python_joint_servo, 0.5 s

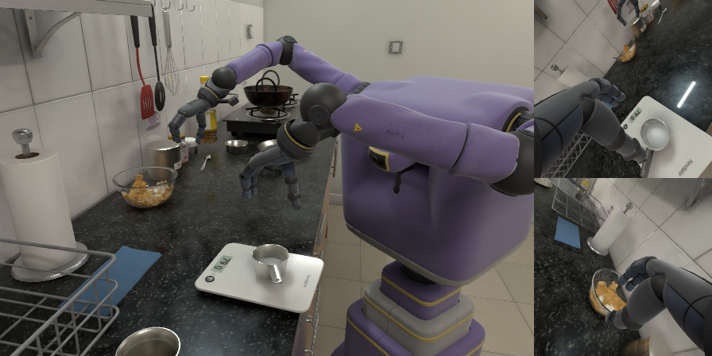R joints -19 123 19 102 88 -28 36, 584 -410 174, 22 1 -97, 97 8 22, 50, tips 17 7 105, 26 73 106, 7 73 106. L joints 103 22 -79 70 101 -68 -17, 608 59 178, 1 0 -100, -43 90 -1, 83, tips 17 9 105, 26 -89 107, 7 -89 107. Torso joints 300. Camera 956 592 462, -50 -79 -36, -84 54 0
right.servo_j([-0.337, 2.139, 0.332, 1.782, 1.529, -0.488, 0.633])
right.gripper.move(0.050)
right.move_thumb(0.017, 0.007, 0.105)
right.move_index(0.026, 0.073, 0.106)
right.move_middle(0.007, 0.073, 0.106)
left.servo_j([1.803, 0.391, -1.378, 1.230, 1.757, -1.186, -0.298])
left.gripper.move(0.083)
left.move_thumb(0.017, 0.009, 0.105)
left.move_index(0.026, -0.089, 0.107)
left.move_middle(0.007, -0.089, 0.107)
torso.move(0.300)

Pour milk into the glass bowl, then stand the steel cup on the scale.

finish()
